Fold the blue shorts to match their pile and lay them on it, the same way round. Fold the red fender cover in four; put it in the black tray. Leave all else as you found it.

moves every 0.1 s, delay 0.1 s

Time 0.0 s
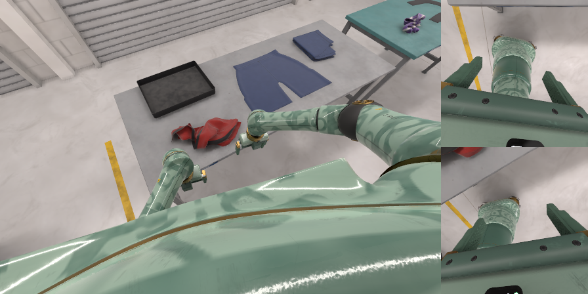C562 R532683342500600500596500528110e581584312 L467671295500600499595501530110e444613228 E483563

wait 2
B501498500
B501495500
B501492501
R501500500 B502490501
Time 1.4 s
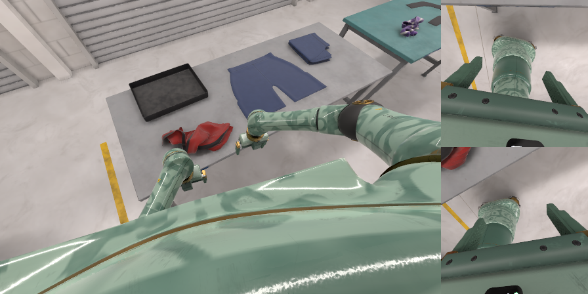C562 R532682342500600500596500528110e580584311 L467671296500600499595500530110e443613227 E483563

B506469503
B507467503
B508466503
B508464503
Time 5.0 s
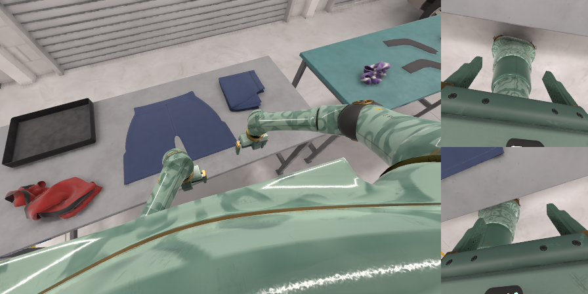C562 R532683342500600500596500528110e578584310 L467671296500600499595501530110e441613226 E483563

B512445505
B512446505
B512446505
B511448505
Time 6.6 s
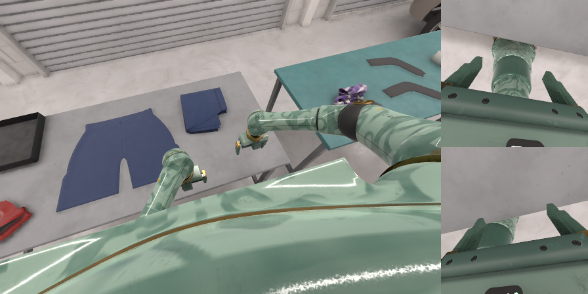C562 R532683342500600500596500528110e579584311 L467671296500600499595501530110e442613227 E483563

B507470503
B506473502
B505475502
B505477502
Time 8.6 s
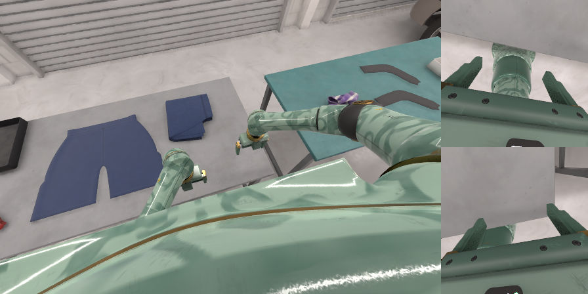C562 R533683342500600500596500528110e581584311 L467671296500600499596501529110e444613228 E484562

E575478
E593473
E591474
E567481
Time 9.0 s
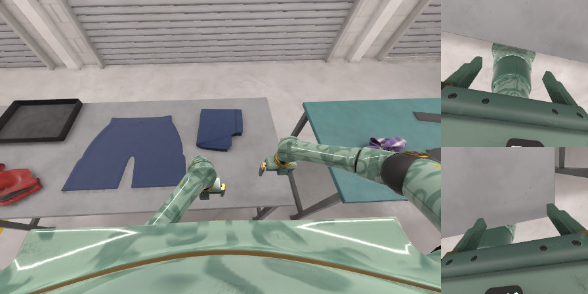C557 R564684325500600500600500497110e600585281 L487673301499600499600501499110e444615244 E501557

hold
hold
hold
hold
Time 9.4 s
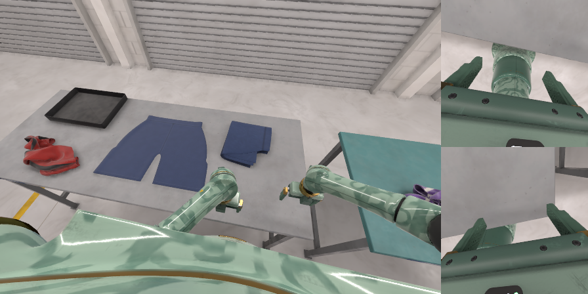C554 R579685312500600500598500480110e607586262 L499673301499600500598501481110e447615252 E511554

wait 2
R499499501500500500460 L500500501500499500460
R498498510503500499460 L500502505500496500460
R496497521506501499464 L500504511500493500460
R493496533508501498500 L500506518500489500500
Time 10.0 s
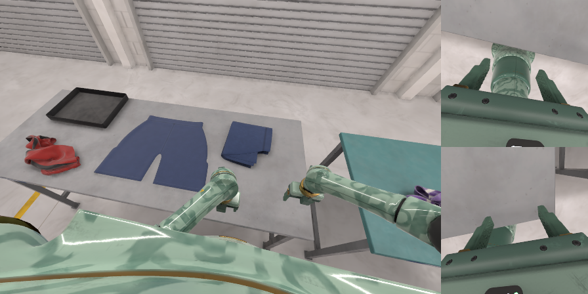C554 R579684313501600502598500480070e606586262 L499674302499600499599501483070e448615253 E512554

R491495541510501497500 L500507522500485500500
R490494544512502497500 L500508524500484500500
R491493544512502497500 L501508524501484499500e505496520
R491493545512501497500 L501508524501484500500e504495521
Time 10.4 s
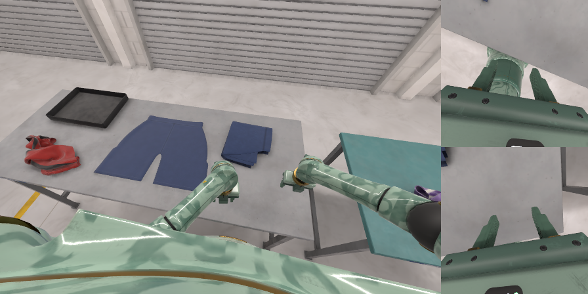C554 R575683329504599516597499477060e600587268 L499677311499600499600501504059e452614258 E512554

R491493545513501497500 L500508523500484500500e506495520
R490493544513501497500 L500508523500484499500e505494521
R491493543512501497500 L500508523501484499500e506493521
R491493541511501497500 L500507522501485500500e508492519
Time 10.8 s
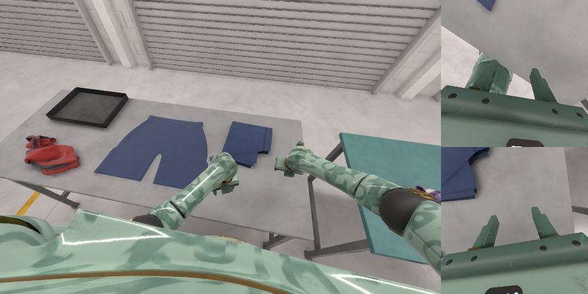C554 R571680349509594533597500476060e589588275 L500681321500600499596500528059e454612268 E512554

R492494536510502498500 L501506519500487500500
R494495528508501498500 L501504515500490500500
R496496520506501498500 L500503510501493500500
R498497510504500499500 L500501505
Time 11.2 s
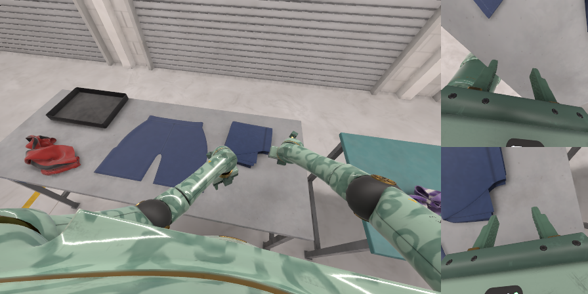C554 R568678364512588545596500474060e575587282 L500684330500600499589501546059e458608276 E512554

hold
hold
L500500499500500500500
L499500500
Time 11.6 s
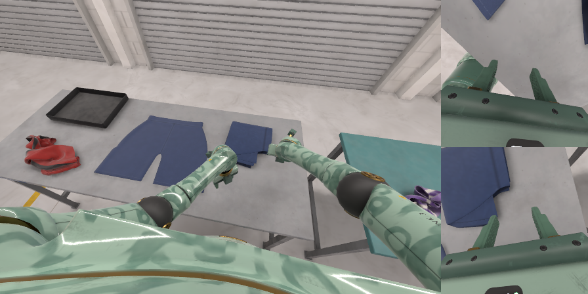C554 R567677367513587548596500474060e571587283 L500684331500600500587500549059e458608277 E512554

R500499500e505501501 L499499500e499504499
Re512504500 Le499510497
Re518508499 Le499515495
Re519510499 Le499518495
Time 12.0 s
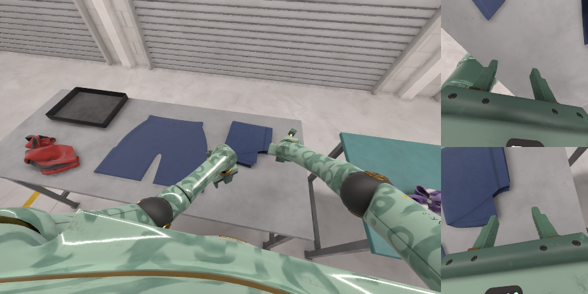C554 R567676367513587548596500474060e574587283 L500683331500600500587500549059e458608276 E512554

R500500500e517510499 Le500518496
Re512509499 L500500500e501515497
Le501509498
hold
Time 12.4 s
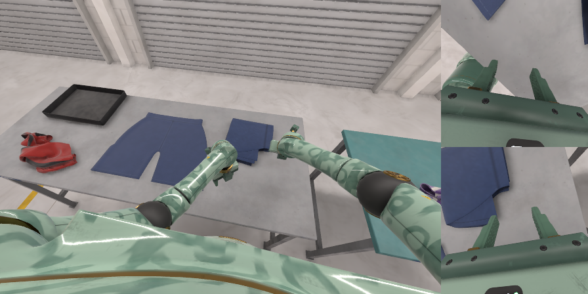C554 R567669367513587548596500474060e581584282 L500677331500600500587500549059e457609274 E512554

hold
hold
Le494500505
Le484499513
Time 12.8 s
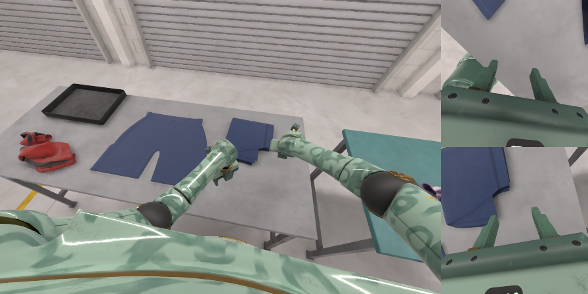C554 R567668367513587548596500474060e582584282 L500676331500600500587500549059e458609274 E512554

Le478496520
Le477493523
Le479491524
L500500499e481489525
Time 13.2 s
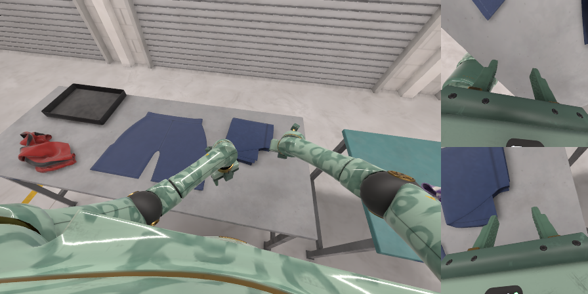C554 R567668367513587548596500474060e582584282 L500676331499600500587500549059e450607281 E512554

Le483486525
L499500499e486484526
Le489482525
L499500500e492481525
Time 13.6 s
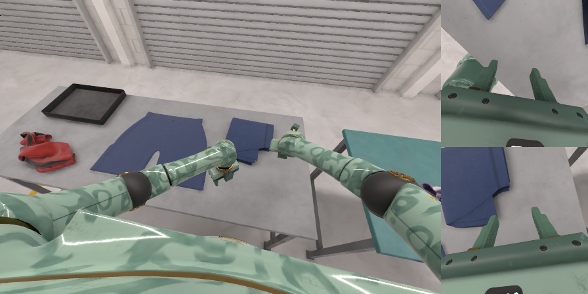C554 R567668367513587548596500474060e582584282 L500676331499600501587500549059e442602292 E512554

Le494479525
Le497478524
L499500500e500477522
L499500499e503477521
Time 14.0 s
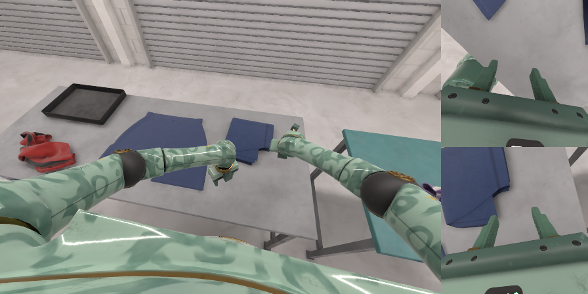C554 R567668367513587548596500474060e582584282 L500676331500600501587500549059e440593303 E512554

Le506476520
Le506480515
hold
hold
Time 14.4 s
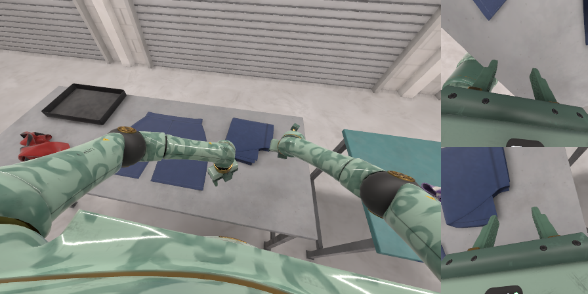C554 R567669367513587548596500474060e582584282 L500676331500600501587500549059e442583311 E512554

L499500499
hold
hold
hold
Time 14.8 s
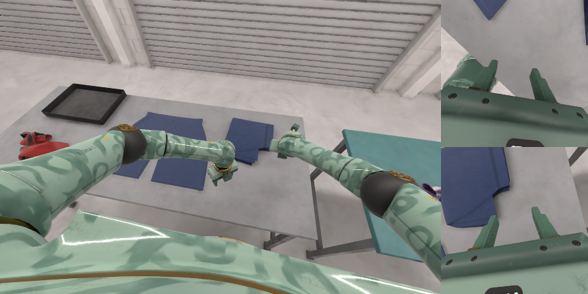C554 R567669367513587548596500474060e582584282 L500676331500600500587500549059e442583311 E512554

L500499500
Re503502500 Le500500502
hold
Re506504500 Le498503503
R500498500e507505500 Le497504503
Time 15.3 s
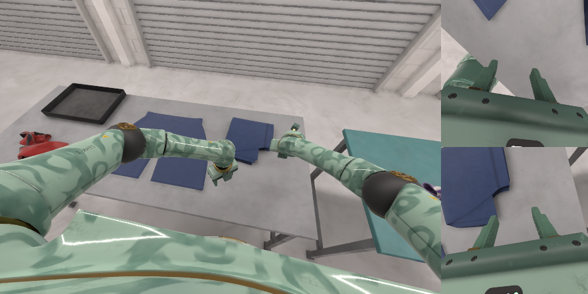C554 R567668367513587548596500474060e583584282 L500675331500600500587500549059e442582311 E512554

Re507506500 Le496505504
Re507506500 Le496504504
Re508507500 Le496505504
Re508508500 L500499499e496506505
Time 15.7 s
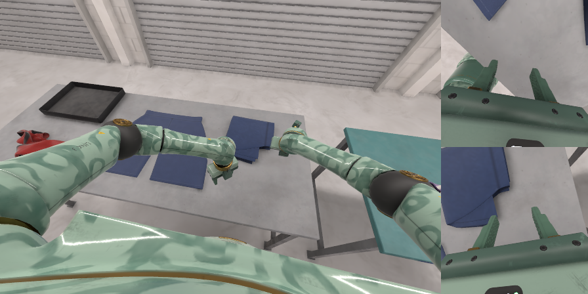C554 R567663366513587548596500474060e586582281 L500671331500600500587500549059e440580313 E512554

Re509508500 Le496506505
Re509509501 Le496506506
Re509510501 Le496507506
Re509510500 Le495508506
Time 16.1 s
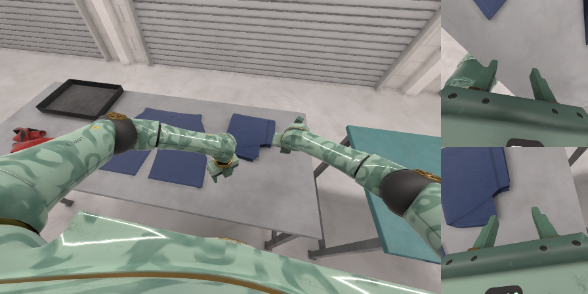C554 R567657366513587548596500474060e589580281 L500665330500600500587500549059e438576314 E512554

Re509511501 Le495508506
Re510511501 Le495508506
R500499500e510512501 Le496509507
Re509512501 Le496509507
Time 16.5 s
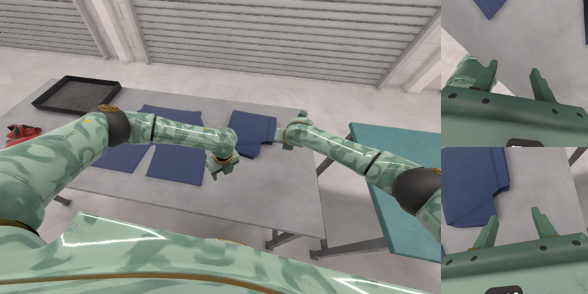C554 R567650365513587548596500474060e594577280 L500657330500600500587499549059e435572316 E512554

Re508512502 Le496509506
Re508512502 L499499500e496509506
Re508512502 Le497509507
Re508513502 Le497508507
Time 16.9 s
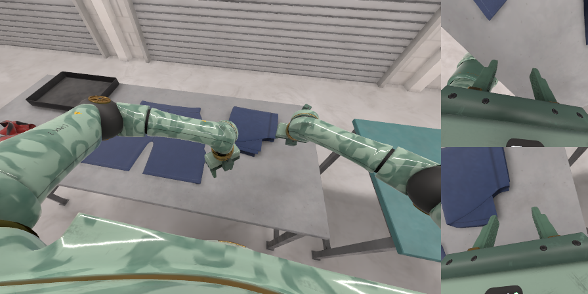C554 R567641364513587548597500474060e597574279 L499648329500600500587499549059e433568318 E512554

Re507513502 Le497509507
R500499500e507512503 Le498509506
Re507512503 Le498508507
Re507513503 Le498508507
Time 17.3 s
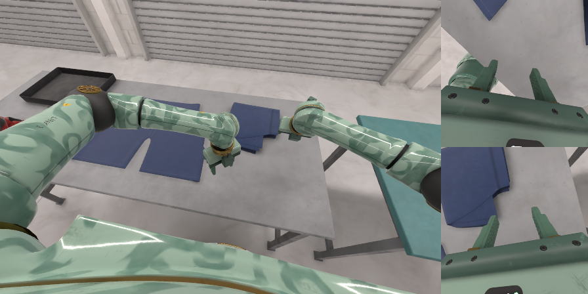C554 R567632363513587548596500474060e601570279 L499640327500600500587499549059e431562319 E512554

Re506513503 Le498509507
Re506512504 Le498509506
Re506512504 L500500500500500501500e499508507
Re506513504 L500500499e499508507
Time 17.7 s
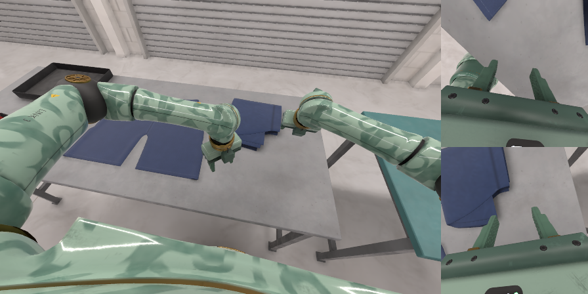C554 R566623361513587548597500474060e603567278 L499631325500600500587499549059e429557320 E512554

Re506513504 Le498508507
Re505512505 Le498508507
Re505512505 L499500500e498507507
Re505512505 Le498507507
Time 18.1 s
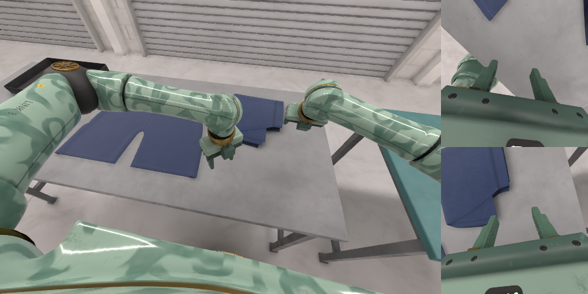C554 R566614359513587548597500474060e606563277 L498621323500600500587500549059e428551321 E512554

Re505512505 Le499508507
Re505512506 Le499507506
R500500499e504512506 Le499507507
Re504512506 Le499507506
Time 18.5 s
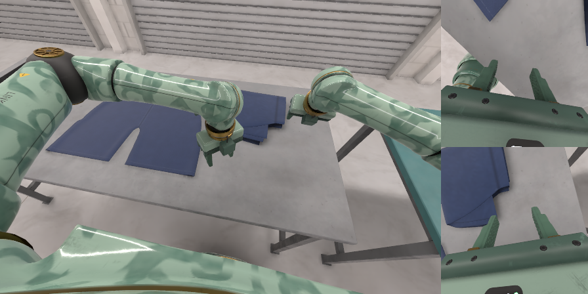C554 R565604356513587548597500474060e608559277 L498612320500600500587500549059e426545321 E512554

Re504511506 Le500507506
R500500500e504511507 Le500506506
Re504511507 Le500507506
Re504511507 Le500507506
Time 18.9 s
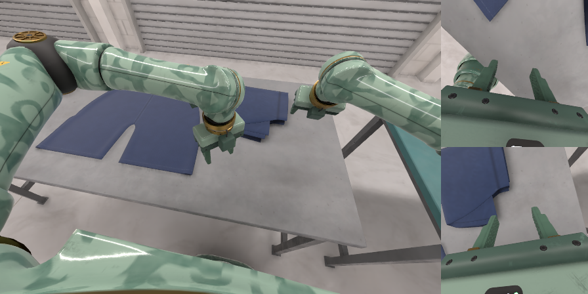C554 R564595352513587548597500474060e609555276 L497603317500600500587500549059e426539320 E512554

Re503510507 L500500500e500506506
R500500499e503510507 Le500506506
Re503508507 L500500499e500505505
Re502507506 Le500505504
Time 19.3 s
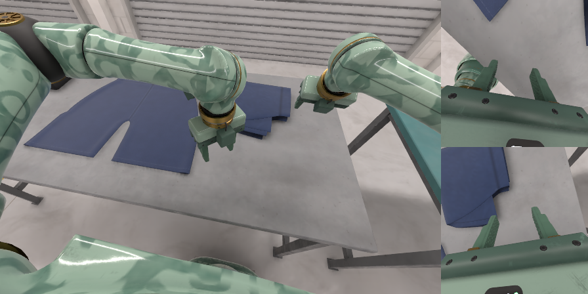C554 R564587349513587548597500474060e610551275 L496594313500600500587500549059e425533319 E512554

Re502506505 Le500504503
R500500500e501506505 L499501500e500504503
Re501505505 Le500503503
Re501504505 Le501503503
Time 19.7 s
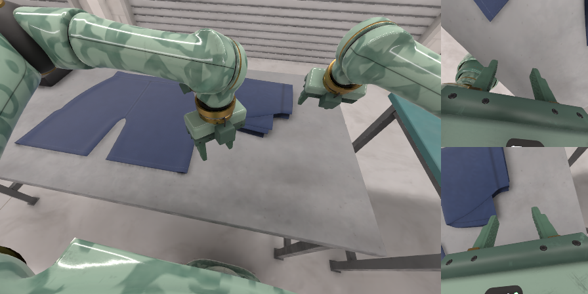C554 R563581346513587548597501474060e611548275 L496588311500600500587500549059e424529319 E512554

hold
Re500503503 Le501503502
R500500499 L500500499
Re500504503 Le501503502
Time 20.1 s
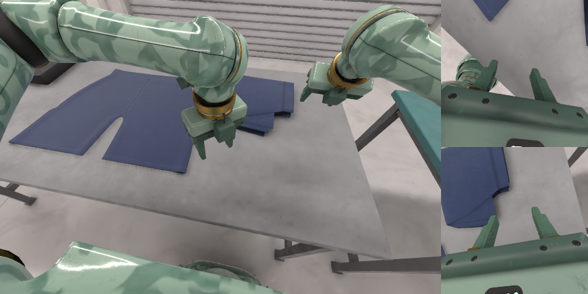C554 R563577345513587548597500474060e611545275 L495585309500600500587500549059e424526318 E512554

hold
hold
hold
hold
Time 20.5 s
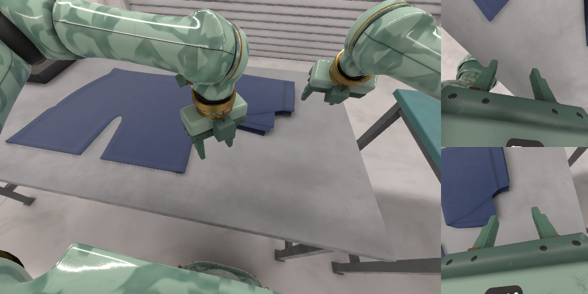C554 R563576344513587548596501474060e611545274 L495583308500600500587500549059e424526318 E512554

hold
hold
hold
hold
B502501504
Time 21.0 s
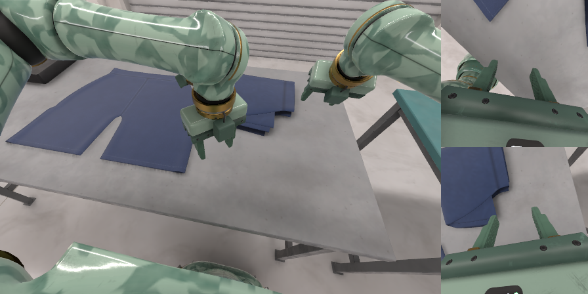C554 R563576344513587548596501474060e611545274 L495584308500600500587500549059e424526318 E512554

B505503509
B508504515
B510506521
B512507526
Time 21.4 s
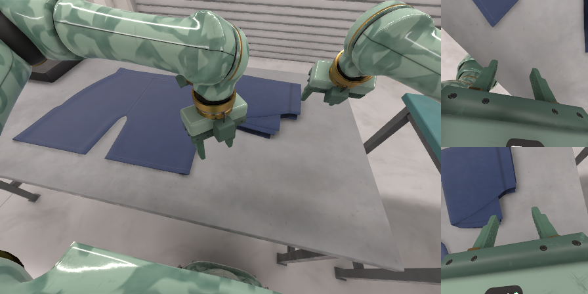C554 R563576344513587548597501474060e612545273 L495584308500600500587500549059e425526318 E512554

B515509530
B517510534
B519511538
B520512541
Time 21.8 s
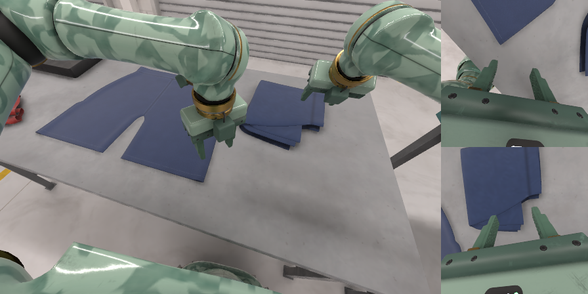C554 R563576344513587548597501474060e612545272 L495584308500600500587500549059e426526318 E512554

B521513543
B522513545
B523513546
B522513545
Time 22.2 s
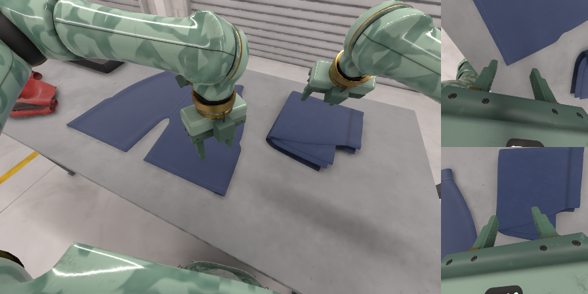C554 R563576344513587548597500474060e613545271 L495584308500600500587500549059e426526318 E512554

B522513544
B521513543
B520512541
B518511538
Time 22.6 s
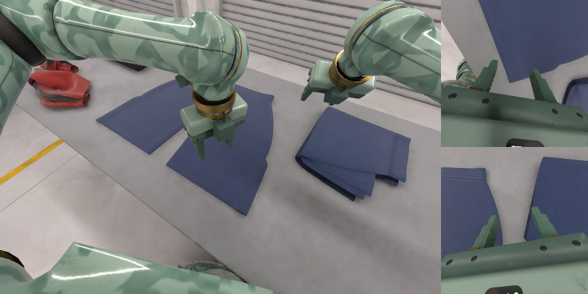C554 R563576344513587548596500474060e613545271 L495584308500600500587500549059e426526317 E512554

B517510534
B515509530
B513507525
B510506520
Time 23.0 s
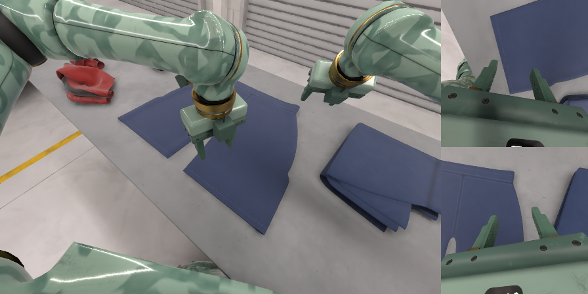C554 R563576344513587548596500474060e612545272 L495584308500600500587500549059e425526317 E512554

R500499499500500500500 B507504515
R500499498 B504502509
hold
R501500499
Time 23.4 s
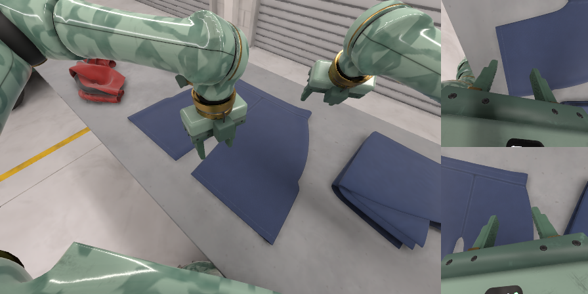C554 R563576344513587548596500474060e611545274 L495584308500600500587500549059e424526318 E512554

hold
hold
R500500500500500500490 L500500499500501500491
R502501504 L504500495500504500500
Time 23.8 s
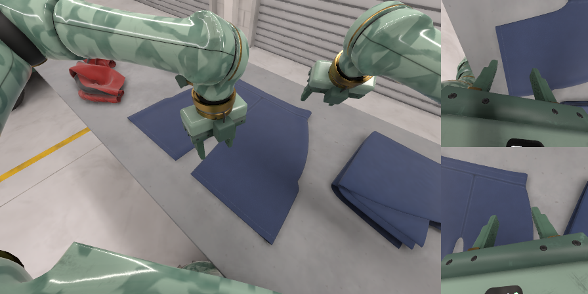C554 R563576344513587548596500474060e611545274 L495584308500600500587500549059e424526318 E512554

R504502509500501500500 L508500491500508500500
R506504514 L512501487500512500500
R507506518499501500500 L515503484500515500500
R507508519499502500500 L517505483500516500500
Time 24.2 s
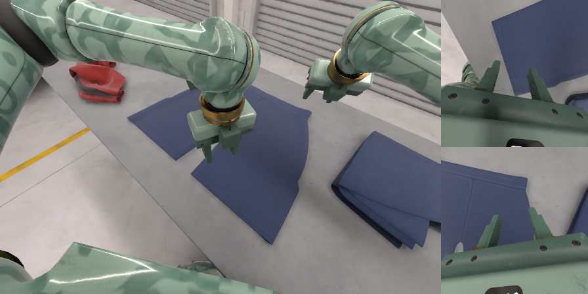C554 R565578349513587547596500473050e610546275 L499584304500600500593500536050e428526318 E512554

R507510518 L516507483500516500500
R507512518500501500500 L515508483500516500500
R506513518499502501500 L515509483500517500500e520515502
R506514518 L515511483500517499500
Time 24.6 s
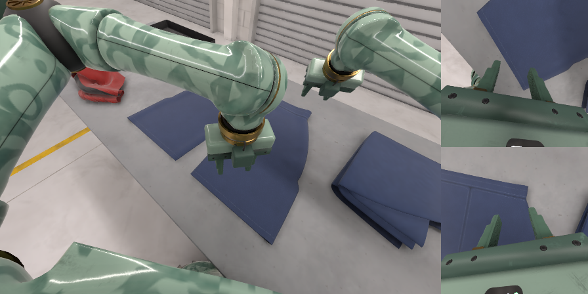C554 R568583358514588546596500470050e606549278 L507588297500600501599500512050e437529320 E512554

R506515517500501500500 L514512484499516499500
R506516517500501500500 L514513483500516500500
R506517517500502500500 L514514483500516500500
R506518516 L513515484500517500500
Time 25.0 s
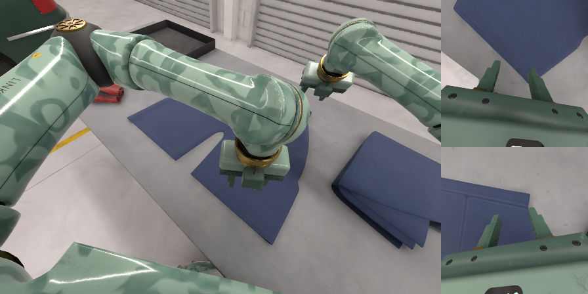C554 R571590366515589544595500468050e602552281 L513593290500600500599500487050e446536320 E512554

R505518516500501500500 L512515485500516500500
R504519516499501500500 L510513487500514500500e514519496
R504518515 L506507492500508499500e507513498
R502511509500501500500 L502502497e501505499
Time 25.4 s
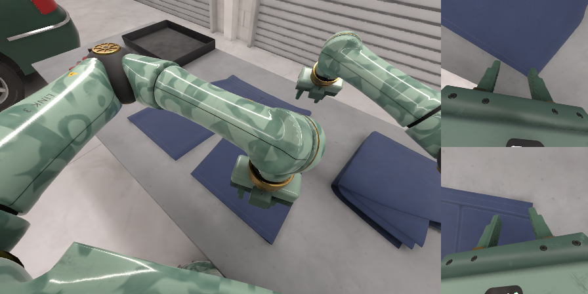C554 R573599373515589542594500466050e596555284 L518600284500600500594500465050e454543318 E512554

hold
hold
hold
hold
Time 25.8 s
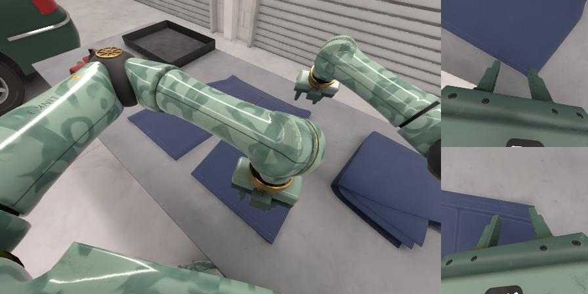C554 R574601375515589542594500466050e593556285 L518600284500600500593500465050e455545318 E512554

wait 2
R500498499
hold
R500499500
hold
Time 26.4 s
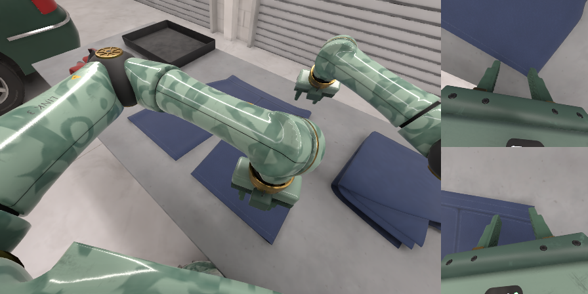C554 R574601375516589542594500466050e594556285 L518600284500600500594500465050e455545318 E512554

hold
R500499500 L501500497498502501500
R500500502 L503501495496505503500
R500502503500501500500 L505504492494507504500
R501505504499501500500 L507507490492509504500
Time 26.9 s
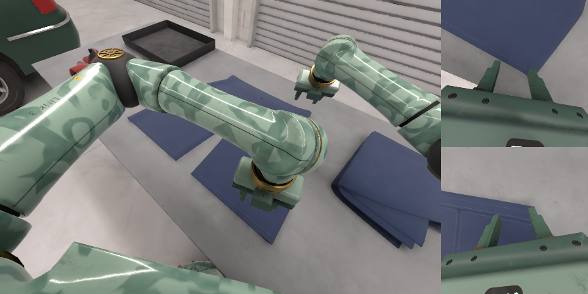C554 R574601375516589542594500466050e593556285 L519600283498600497592500461050e456545318 E512554

R502508505 L506510489491510505500
R502509506499501501500 L505513489492510505500
R502511506 L505515489492509505500
R502513507 L505516490492509504500
